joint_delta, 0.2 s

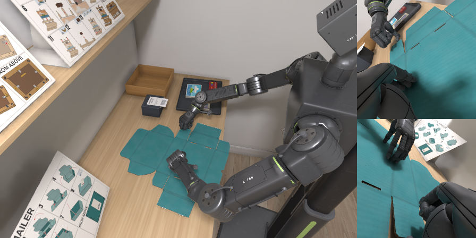R joints 36 30 -51 55 105 -45 -82, 549 -166 822, 10 21 -97, 40 89 23, 14, tips 11 9 92, 18 35 54, 5 37 62, -8 34 56, -17 32 50. L joints 41 28 -73 73 80 -39 -46, 484 51 813, 1 -2 -100, -26 96 -3, 81, tips 13 9 103, 18 -89 104, 3 -89 105, -11 -90 102, -24 -88 86. Torso joints 849. Base. Camera 252 688 1763, 27 -68 -69, -93 -38 1

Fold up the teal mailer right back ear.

R507514487551479511558497t502502498i500499501m500500500r500500500l499500500 L502488495478499493498500t499497501m499494501
